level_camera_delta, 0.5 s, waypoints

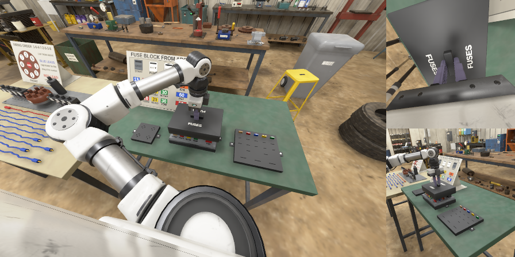R 18 407 416, 1 100 1, 24 -1 97, 17. Base. Camera 541, 0 77 64, 100 0 0

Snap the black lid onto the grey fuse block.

R494526495499501500483 B500500500
